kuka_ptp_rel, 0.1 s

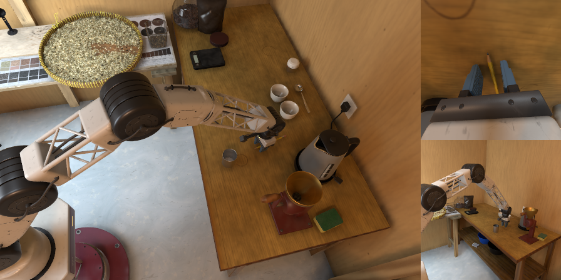R joints -14 40 18 73 0 49 2, 1025 246 20, 0 0 -100, -21 98 0, 36. Camera 592 -340 1169, 16 49 -86, 97 -23 5

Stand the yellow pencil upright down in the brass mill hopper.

PTP_REL {A1 -0.01, A2 0.02, A3 0.03, A4 0.01, A5 0.00, A6 -0.06, A7 0.01}
